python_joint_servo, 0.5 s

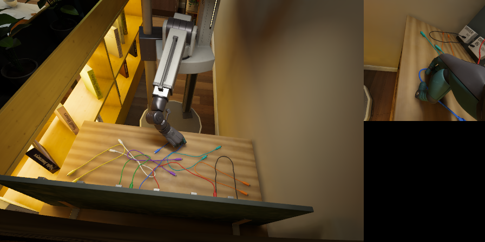R joints 20 67 25 41 -70 -83, 512 -38 -5, -16 13 -98, 63 77 0, 9, tips 18 28 103, 18 67 104, 7 36 85, -8 30 76, -18 32 69. Torso joints 705. Base. Camera 1011 -161 899, -57 15 -81, 12 99 9
arm.servo_j([0.350, 1.169, 0.025, 0.723, -1.220, -1.442])
arm.gripper.move(0.009)
arm.move_thumb(0.018, 0.028, 0.103)
arm.move_index(0.018, 0.067, 0.104)
arm.move_middle(0.007, 0.036, 0.085)
arm.move_ring(-0.008, 0.030, 0.076)
arm.move_little(-0.018, 0.032, 0.069)
torso.move(0.705)
base.move(0.000, 0.000, 0.000)

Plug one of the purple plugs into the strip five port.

arm.servo_j([0.355, 1.246, 0.018, 0.711, -1.264, -1.353])
arm.gripper.move(0.000)
arm.move_thumb(0.018, 0.034, 0.102)
arm.move_index(0.018, 0.060, 0.102)
arm.move_middle(0.006, 0.034, 0.082)
arm.move_ring(-0.009, 0.030, 0.074)
arm.move_little(-0.017, 0.031, 0.066)
